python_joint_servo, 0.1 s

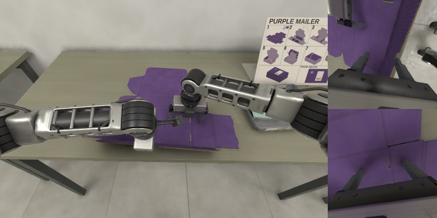R joints 63 23 -83 79 62 -79 61, 486 -90 16, 8 0 -100, -5 -100 0, 110. L joints 57 27 -84 120 39 -95 -6, 372 46 81, 36 -2 -93, -93 7 -36, 73. Torso joints 467. Base. Head 0 50. Camera 115 0 516, 65 0 -76, 0 -100 0
right.servo_j([1.095, 0.393, -1.454, 1.387, 1.082, -1.384, 1.065])
right.gripper.move(0.110)
left.servo_j([0.992, 0.463, -1.461, 2.096, 0.674, -1.658, -0.105])
left.gripper.move(0.073)
torso.move(0.467)
base.move(0.000, 0.000, 0.000)
head.move(0.001, 0.869)

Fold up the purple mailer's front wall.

right.servo_j([1.081, 0.390, -1.461, 1.373, 1.078, -1.370, 1.062])
left.servo_j([1.043, 0.439, -1.411, 1.962, 0.731, -1.606, -0.202])
left.gripper.move(0.072)
